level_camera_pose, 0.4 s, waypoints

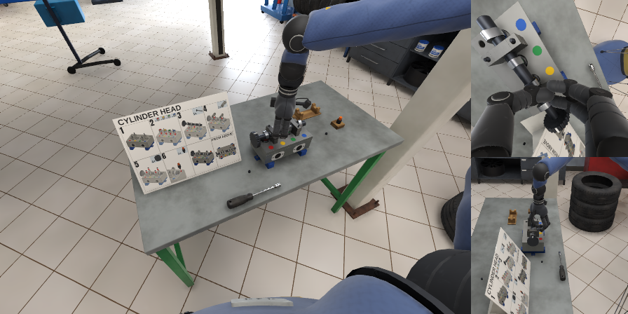R 168 564 611, -1 100 0, -18 0 -98, 0, tips 0 -4 155, 15 5 158, -15 12 160. Base. Head -12 49. Camera 1539, 0 76 65, 100 0 0
R542641403499600500482500402000t500500500i500500500m500500500 B500500500 E500500

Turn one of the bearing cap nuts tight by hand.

R542641402500600500418500442000t500496502i500500501m500496498
